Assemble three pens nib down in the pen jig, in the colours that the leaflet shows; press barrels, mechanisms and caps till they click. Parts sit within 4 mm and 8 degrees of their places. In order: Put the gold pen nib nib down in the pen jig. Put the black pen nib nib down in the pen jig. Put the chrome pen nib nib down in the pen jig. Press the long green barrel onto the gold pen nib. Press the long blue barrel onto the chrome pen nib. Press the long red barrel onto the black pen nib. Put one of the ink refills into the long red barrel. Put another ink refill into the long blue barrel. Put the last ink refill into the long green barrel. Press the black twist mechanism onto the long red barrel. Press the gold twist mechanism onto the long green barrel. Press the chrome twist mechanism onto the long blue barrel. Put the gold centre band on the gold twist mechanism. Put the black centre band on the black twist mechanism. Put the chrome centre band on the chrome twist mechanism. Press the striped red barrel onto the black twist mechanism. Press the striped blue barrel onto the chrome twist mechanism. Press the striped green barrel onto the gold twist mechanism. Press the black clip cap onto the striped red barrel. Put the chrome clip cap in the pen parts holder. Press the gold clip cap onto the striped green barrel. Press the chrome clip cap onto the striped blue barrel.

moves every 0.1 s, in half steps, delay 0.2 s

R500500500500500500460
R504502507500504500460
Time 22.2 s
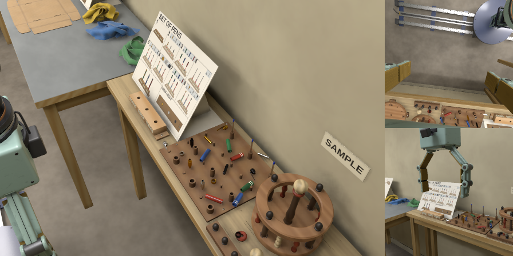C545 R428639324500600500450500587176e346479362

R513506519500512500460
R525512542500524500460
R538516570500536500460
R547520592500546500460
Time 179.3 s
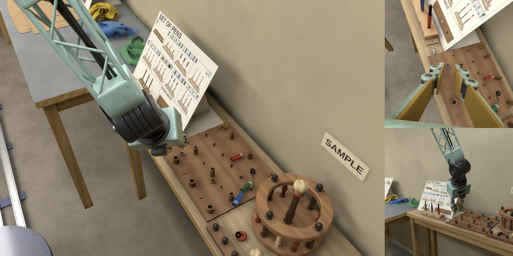C545 R486690415515586549598481503025e410517379

R563520475465492503500
R561524475465492503500
R563528475464490506500
R559532474464490506500
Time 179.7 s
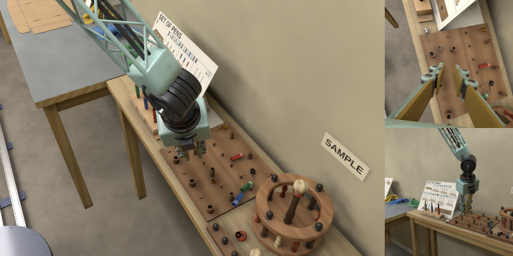C545 R499693409509595529598487514025e415523386

R554538473466490505500
R542536475468492504500
R530530482475494502500
R516522491484496501500
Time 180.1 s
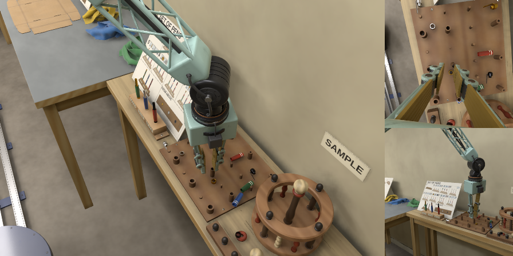C545 R510700404501600508597497524025e425534393

R504510494489498499500
R502504499
hold
hold
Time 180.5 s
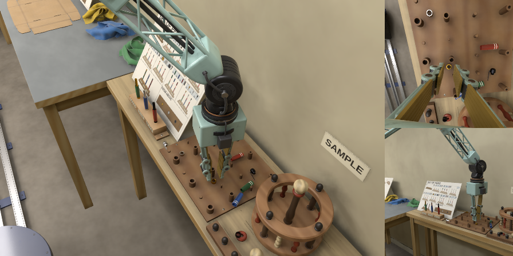C545 R512703402500600500597500526025e427537396

R499516503
R498530501
R500538500
R500532500
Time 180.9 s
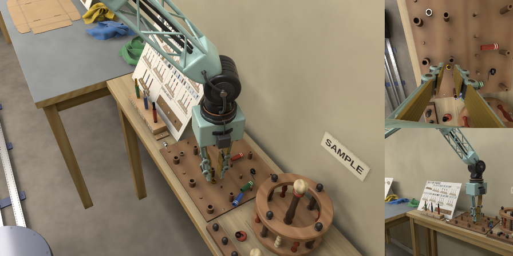C545 R512706402500600500597500525025e428539396

R501522502
R500514500
R500506500
hold
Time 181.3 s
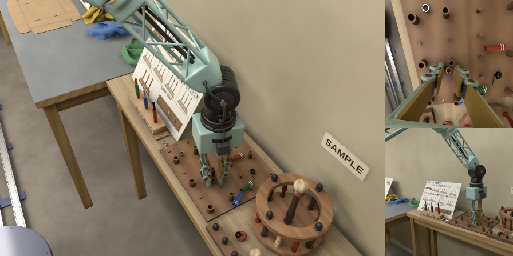C545 R512711402500600500597500525025e430542397

hold
R500500500500500500490
R500500500500500500475
hold
hold
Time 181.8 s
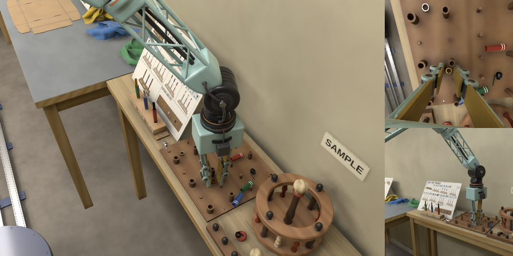C545 R512711402500600500597500525019e430542397

hold
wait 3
R500492500
R500482500
R500464500
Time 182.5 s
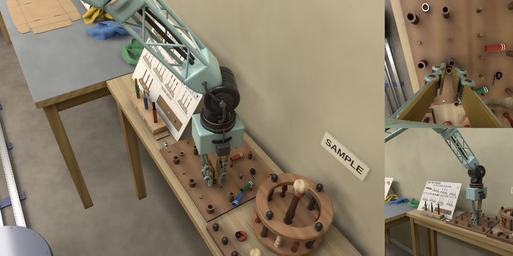C545 R512711402500600500597500525015e430542397

R497448503
R484426520500506500500
R470416542500514500500
R456414563499518503500
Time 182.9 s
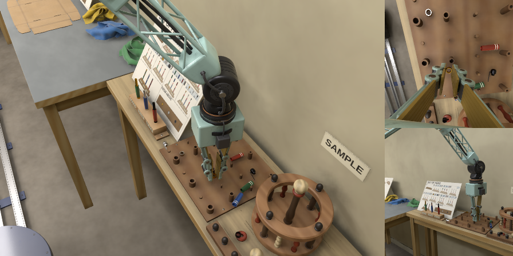C545 R511700404501600500597499524015e425534397

R445424575499520504500
R437438584499520504500
R435446589501520504500
R432458592501522504500
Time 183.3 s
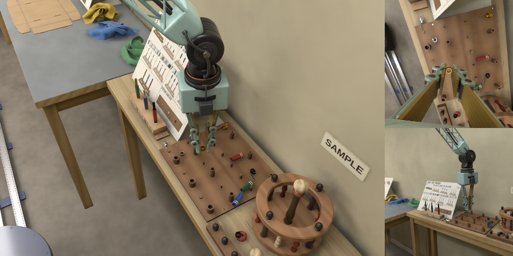C545 R500684419502600499600498510015e412520406

R428464595502522506500
R429472597501522504500
R429478597501522504500
R425484599503520503500
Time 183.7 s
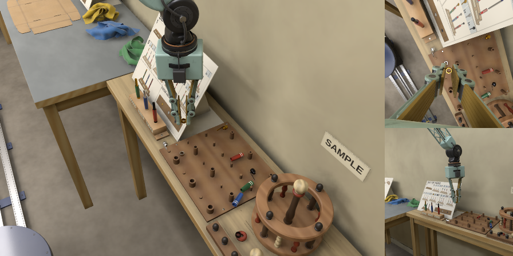C545 R486676439502600499600498493015e400511417

R426488600503520503500
R426492600503522503500
R428498602503522503500
R426502600503522503500
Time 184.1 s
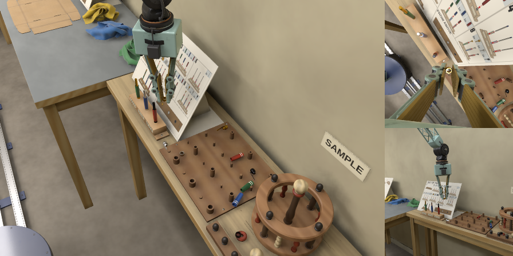C545 R470673460502600499597498478015e390506428

R426508600503524503500
R427516598503524503500
R431522597503524503500
R441528583503522503500
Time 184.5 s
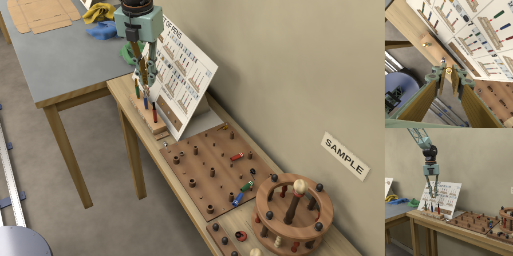C545 R455674481502600499592498461015e382505440

R454530564503518503500
R473526534503510503500
R491518511
hold
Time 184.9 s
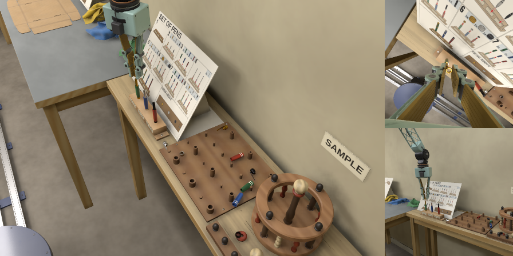C545 R445679495501600499587498450015e380508449

R501506497
R500502500
hold
hold
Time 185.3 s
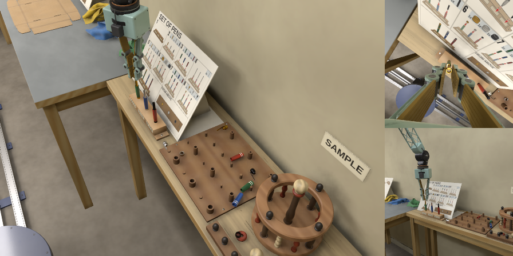C545 R445681495500600500586500450015e381508449

hold
R500516500
R499530498
R500540500
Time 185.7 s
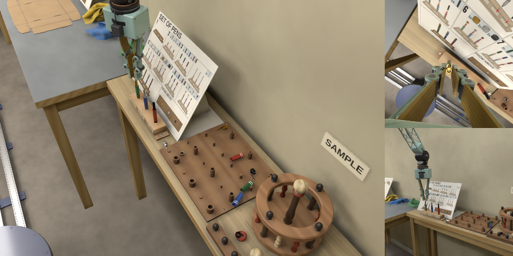C545 R445682495500600500586500450015e381509449

R500536500
R500524500
R500514500
hold
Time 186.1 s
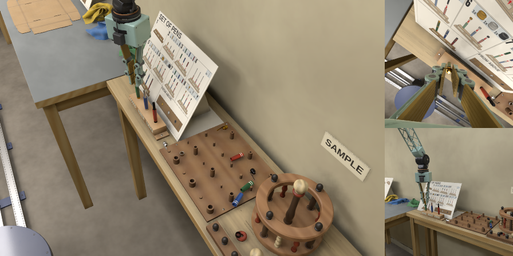C545 R445689495500600500586500450015e385513452

hold
hold
R500500500500500500510
R502500499500500500509
hold
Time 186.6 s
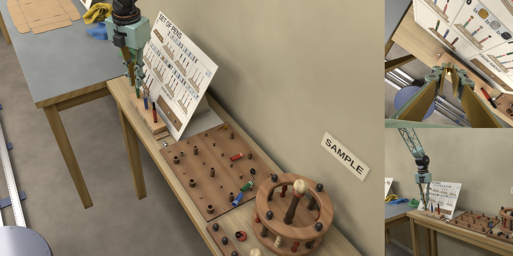C545 R445690495500600500586500450015e385513452

hold
hold
hold
hold
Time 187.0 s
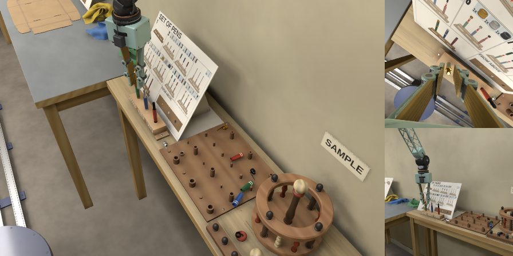C545 R445690495500600500586500450024e385513452

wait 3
R500492500
R497480497
R490454476499494498500
R482432453499486498500
R483414430499478496500
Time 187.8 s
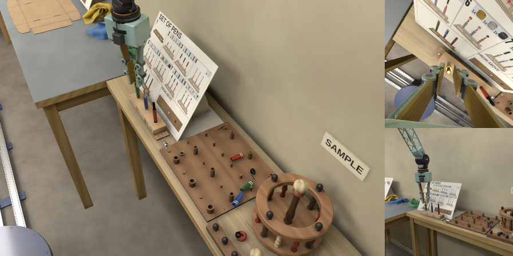C545 R444685493501600500587499451024e382509449

R489412417497472497500
R501416407495470497500
R513422401494468496500
R527432396492466496500
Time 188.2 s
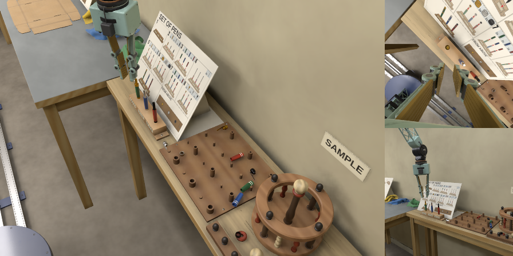C545 R442667476505600500595496468024e370495434

R536440391492464496500
R548450391492462494500
R556460391490462495500
R563472393490462495500
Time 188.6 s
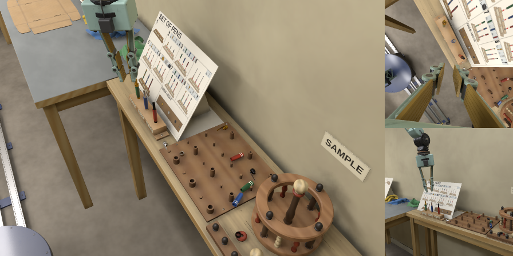C545 R449653454509600500599491495024e364488419

R572480392489462493500
R574488393489464491500
R577496396487464492500
R582506399487464492500
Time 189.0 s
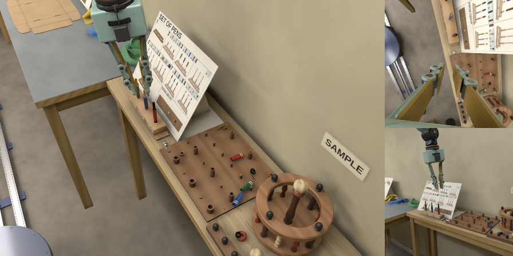C545 R463648431513599499597487523024e366487408

R582510399487464492500
R583520401487464492500
R586528404487464492500
R587536406487464492500
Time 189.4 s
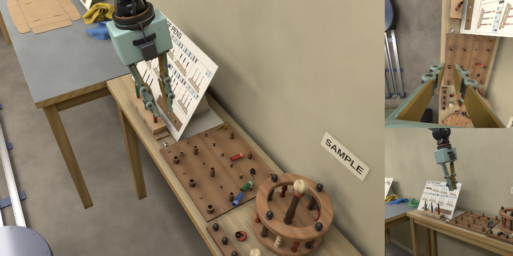C545 R480650410518598496586486549024e376491400

R585542406487464492500
R582548410486466490500
R581556414486466490500
R578564417487468492500
